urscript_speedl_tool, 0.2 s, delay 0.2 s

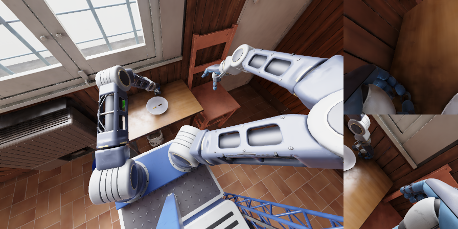R 195 429 446, 0 100 0, -42 0 91, 81, tips 13 -10 103, 18 89 104, 3 90 105, -11 90 102. L -118 750 656, 0 100 0, -34 0 -94, 8, tips 14 -22 91, 15 -47 92, 5 -37 59, -9 -34 52. Camera 1360, 0 87 50, 100 0 0

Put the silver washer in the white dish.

speedl(in_tool([0.000, 0.000, 0.000, 0.00, 0.00, 0.00]), a=5) # right
rq_move(0) # right
set_thumb([0.000, 0.000, 0.000]) # right
set_index([0.000, 0.000, 0.000]) # right
set_middle([0.000, 0.000, 0.000]) # right
set_ring([0.000, 0.000, 0.000]) # right
speedl(in_tool([0.000, 0.001, -0.075, 0.00, 0.00, 0.00]), a=5) # left
rq_move(255) # left
set_thumb([0.000, 0.000, 0.000]) # left
set_index([0.000, 0.000, 0.000]) # left
set_middle([0.000, 0.000, -0.008]) # left
set_ring([0.000, 0.000, -0.005]) # left
